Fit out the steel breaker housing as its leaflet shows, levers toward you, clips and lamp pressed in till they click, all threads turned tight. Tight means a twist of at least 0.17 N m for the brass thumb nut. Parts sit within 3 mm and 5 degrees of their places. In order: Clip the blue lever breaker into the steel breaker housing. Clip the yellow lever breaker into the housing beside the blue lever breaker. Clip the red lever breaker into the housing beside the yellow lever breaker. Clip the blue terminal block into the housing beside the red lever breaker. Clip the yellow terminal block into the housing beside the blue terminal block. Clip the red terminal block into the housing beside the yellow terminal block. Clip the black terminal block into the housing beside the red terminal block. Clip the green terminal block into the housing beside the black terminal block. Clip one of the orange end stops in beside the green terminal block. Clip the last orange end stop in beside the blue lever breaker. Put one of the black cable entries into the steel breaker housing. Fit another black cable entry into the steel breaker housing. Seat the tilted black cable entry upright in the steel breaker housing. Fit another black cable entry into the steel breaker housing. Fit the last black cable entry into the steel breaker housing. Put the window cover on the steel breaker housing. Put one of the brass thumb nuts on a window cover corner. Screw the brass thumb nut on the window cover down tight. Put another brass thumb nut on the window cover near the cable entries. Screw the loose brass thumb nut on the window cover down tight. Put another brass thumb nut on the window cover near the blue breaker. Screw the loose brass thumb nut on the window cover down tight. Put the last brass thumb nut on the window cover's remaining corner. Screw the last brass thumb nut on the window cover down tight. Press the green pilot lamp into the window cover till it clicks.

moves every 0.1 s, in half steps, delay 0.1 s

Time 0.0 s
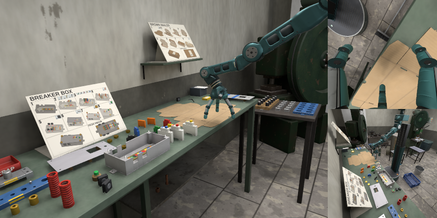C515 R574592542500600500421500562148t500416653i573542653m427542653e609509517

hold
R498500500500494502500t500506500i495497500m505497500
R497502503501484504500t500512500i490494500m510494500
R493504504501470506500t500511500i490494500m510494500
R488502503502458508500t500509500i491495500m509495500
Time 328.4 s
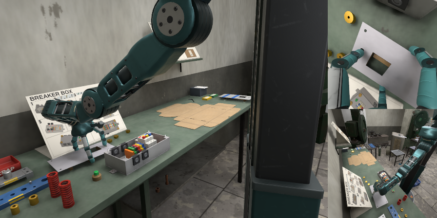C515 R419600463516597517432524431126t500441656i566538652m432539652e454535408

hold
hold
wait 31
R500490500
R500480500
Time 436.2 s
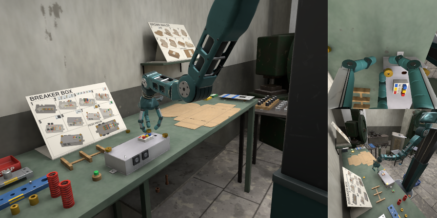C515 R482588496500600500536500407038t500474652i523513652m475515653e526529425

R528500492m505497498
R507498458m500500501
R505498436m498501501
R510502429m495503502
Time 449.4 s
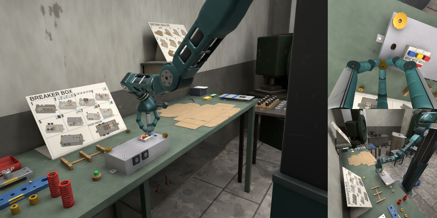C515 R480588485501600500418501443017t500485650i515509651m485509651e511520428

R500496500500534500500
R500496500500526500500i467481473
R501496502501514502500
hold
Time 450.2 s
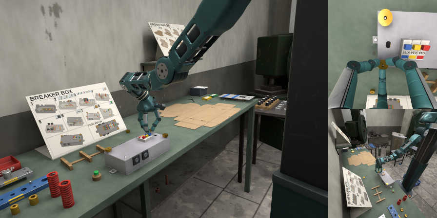C515 R480588485500600500406500465017t500485650i515509651m485508651e508515432

R500494500500538500500
R500496500500534500500
R501496502500526500500
R500494500500516500500
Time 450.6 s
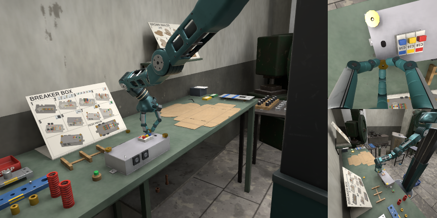C515 R480588485500600500401500486017t500485650i516509651m486508651e505508437

hold
Rt500522486i467480472m531483475
hold
Rt500517490i473484481m525486483
Rt500506497i490494495m509495495
Rt500499500i500500501m499500500
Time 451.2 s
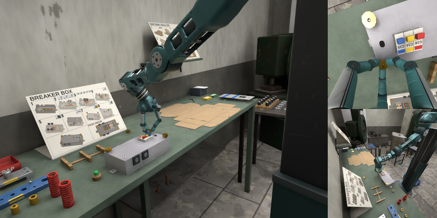C515 R480588485500600500401500489017t500484650i516509651m485508651e505507437

R500496500t500499500i501500500
Rt500499500i501501500m499501500
Rt500498500i501500499m498501500
hold
Ri500500499
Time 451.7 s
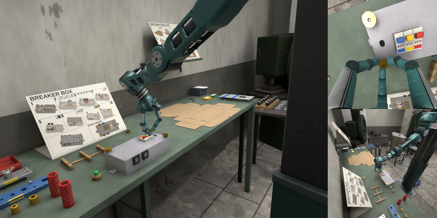C515 R480588485500600500401500489023t500481651i519511652m483510651e505507438

hold
hold
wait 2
R500500500500496500500
R500500500500476500500
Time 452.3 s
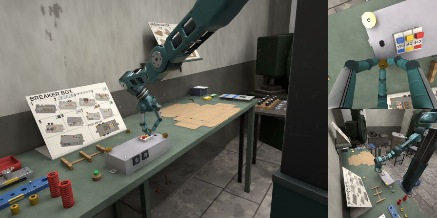C515 R480588485500600500401500489024t500481651i519511651m482510651e505507437

R500502500500452500500
R500502500500422500500
R500500500500398500500m499500500
R502500499500386500500
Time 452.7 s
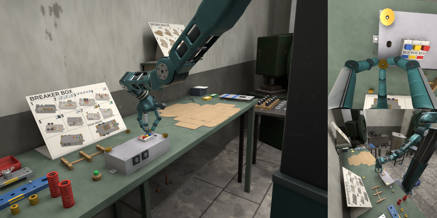C515 R480588485500600500419500441025t500481651i519511651m482510651e512520428

R502500499500388500500
R502498499500408500500t500498501i501501501m499501501
R501498502500432500500t500499502i500500501m500500501
R501500502500464500500t500505502i495497501m498501501
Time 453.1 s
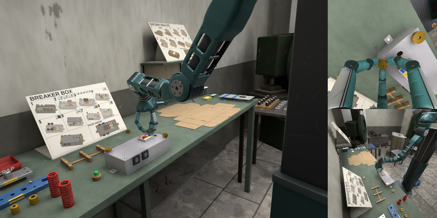C515 R480588485500600500474500403027t500479652i520511652m481511652e521530420

Rt500504501i495497500m500500501
R500500500501498502500t500507496i490494495m511493495
R500500500t500516490i478487486m525485486
Rt500520488i474485482m529483482
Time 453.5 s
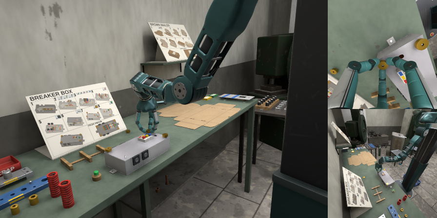C515 R480588485500600500480500402018t500484651i515509651m483510652e522531419

hold
Rt500521488i472484480m530483479
Rt500523486i470482477m533481475
Rt500525484i467481473m536479471
hold
R497498499502502499500
R497498499500510500500
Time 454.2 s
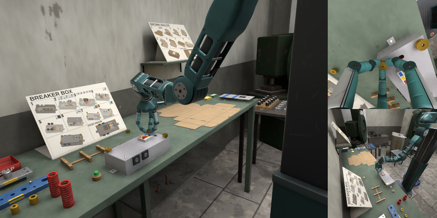C515 R480588485500600500480500402016t500486650i514508651m483510652e522531419

R497498499500520500500
R498498501500530500500
R498498501500538500500
R498498501500536500500
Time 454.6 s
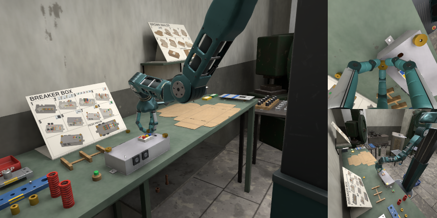C515 R481588485500600500462500408017t500486650i514508651m483510652e520529421

R498498501499528498500
R498498501500516500500
hold
R498498501502504499500m537479470
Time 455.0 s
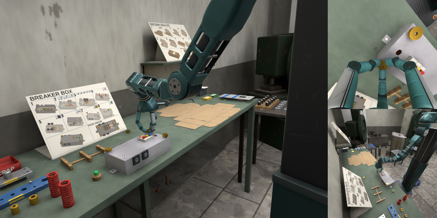C515 R481588485500600500451500413017t500486650i514508651m483510652e518528422

hold
hold
R498498501500512500500
R498498501500522500500
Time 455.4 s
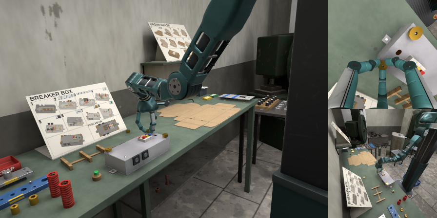C515 R481588485500600500449500414017t500486650i514508651m483510652e518527422

R498498501500532500500
R496498502500540500500
R496498502500538500500
R499498503500528500500
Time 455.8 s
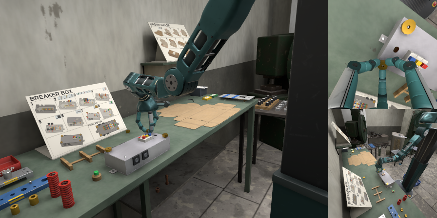C515 R480588485500600500431500428017t500485651i515509651m484509652e514524425

R499498503500516500500
hold
hold
R503498501500512500500
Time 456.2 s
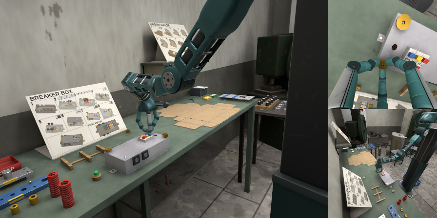C515 R480588485500600500427500432017t500484651i515509651m485509651e513523426

R501498502500522500500i467479472m534480471
R501498502499532498500t500526484i467479472m534480471
R502498499499538498500i466478472m533480472
R501498497500536500500t500524486i465478472
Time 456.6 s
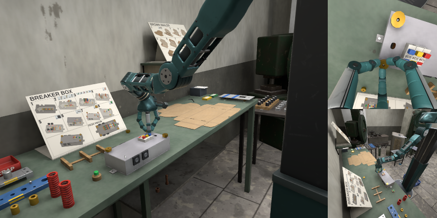C515 R480588485500600500415500448016t500487650i517510652m486508650e510518430

R500498496500526500500i465478472
R500498496502516499500i465477471
Ri465477471
Rt501523485i465477471
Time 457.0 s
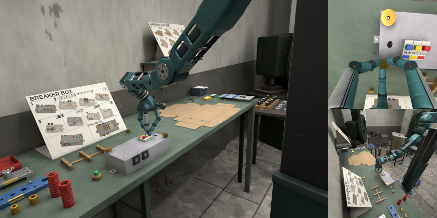C515 R480588485500600500409501458016t500487651i517510652m486508650e509516431

Rt501523485i465477471
Rt501523485i465477470m533482473
R498498496500510500500t501523485i465477470m533482473
R498498496500520500500t501523485i465476470m533482473
R498498496500532500500t501523485i465476470m533482473
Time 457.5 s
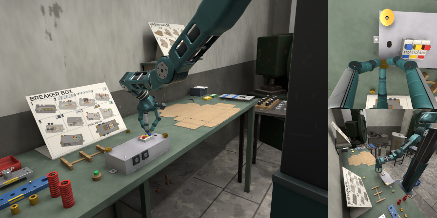C515 R480588485501600500407501464016t500487650i517510652m486508650e508515432

R498498496500540500500t501523485i465476470m533482473
R498498496500538500500t501523485i465476470m533483473
R498498496501528502500t501523486i465476470m533483474
R498498496501518502500t501523486i465476470m533483474
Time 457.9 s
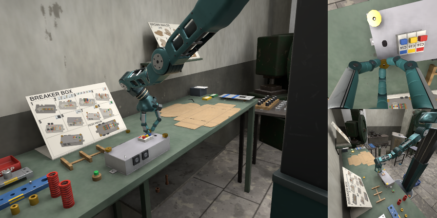C515 R481588485501600500401501485016t500486651i517510652m486508650e505508437

Rt501523486i465476470m533483474
Rt501523485i465476469m533483474
Rt501523485i465476469m533483474
Rt501518490i472480479m526487482
Rt500506497i489492495m510495495
Rt500499500i500500501m500500501
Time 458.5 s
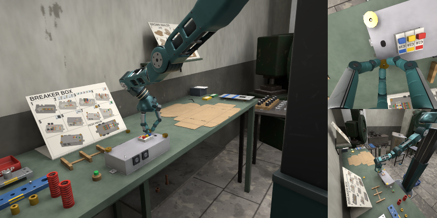C515 R481588485500600500401500488017t500486651i518510652m486508651e505508437

Rt500499500i501500500m499501500
Rt500499499i501501499m499501499
Rt500499499i501501499m499501499
Rt500495500i504502500m496502500
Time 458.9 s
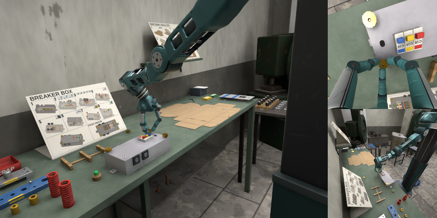C515 R480588485500600500401500489023t500482651i519511652m484509651e505507437

Rt500493501m495503501
Rt500493501i502501500
Rt500496501
R500496500
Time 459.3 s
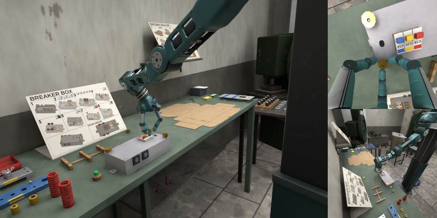C515 R480588485500600500401500489033t500475652i522513652m479512652e505507437

R501482502
R497466504500498500500
R490454512502488504500
R483450523504476507500
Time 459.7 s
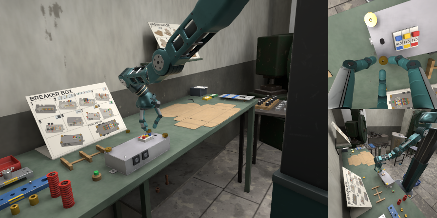C515 R479581486499600501401499486034t500474652i522513652m479512652e506510436

R481458528503462505500
R479468529502448504500
R483480527498440501500
R484488526497438499500
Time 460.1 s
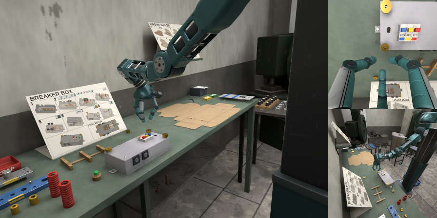C515 R475574492496600501412497453034t500474652i522513652m479512652e507511435

R484486526498436496500
R483482527499436498500
R481478528500438500500
R480474531501438502500
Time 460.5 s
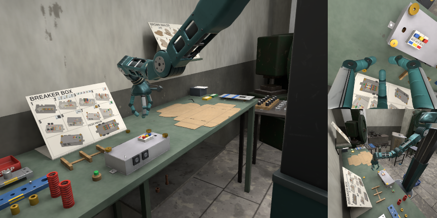C515 R472571497498600498441497419034t500474652i522513652m479512652e507511436

R479472529503436501500
R481472528503438501500
R483476527502438499500
R483478527502438499500
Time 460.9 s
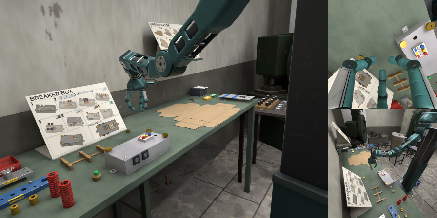C515 R467565504499600498483498401034t500474652i522513652m479512652e508510438

R484480525502442499500
R486482521503448501500
R489486517503456501500
R490488515503464501500
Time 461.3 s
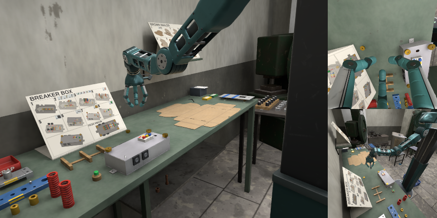C515 R464562508500600499522499402034t500474652i522513652m479512652e510509440

R492490511502474499500
R495492507502482499500
R497496504
hold
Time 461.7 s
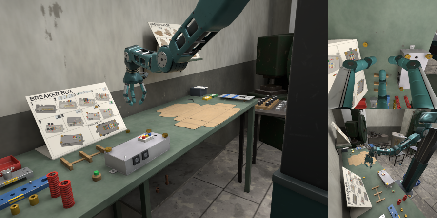C515 R463560510500600501535500406034t500474652i522513652m479512652e510507441

hold
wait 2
R501502497
R501504497
hold
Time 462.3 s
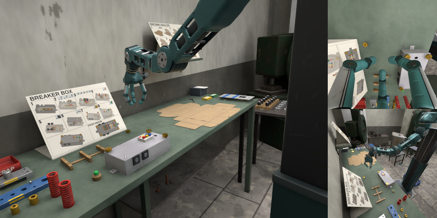C515 R463560510500600500535500406034t500474652i522513652m479512652e510508441

hold
hold
B502500495
B507500481
R501500502 B514500463
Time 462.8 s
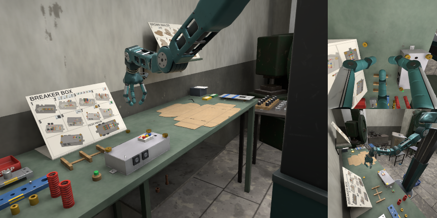C515 R464560511500600501534501406034t500474652i522513652m479512652e510508443

R501502506 B517499453
B516499457
B510500474
B507500497
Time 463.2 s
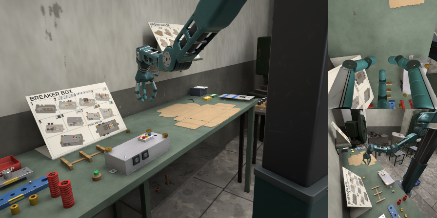C515 R478561528500600500522500403034t500474652i522513652m479512652e516508454

R499494488 B513500520
B524501539
R490504500500498500500 B533501550
B533501548
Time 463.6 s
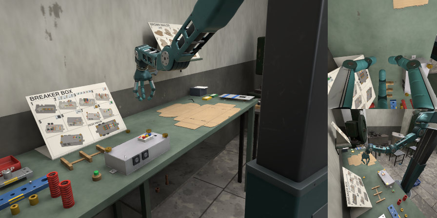C515 R466559526499600501529501404034t500475652i522513652m479512652e504508457

B525501536
B512500518
R512488489
hold
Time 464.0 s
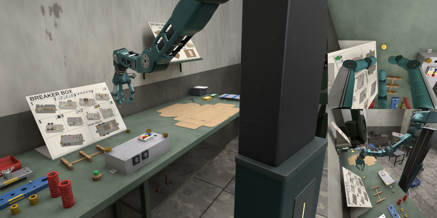C515 R445562528501600500538499408034t500474652i522513652m479512652e495508459

hold
hold
hold
hold
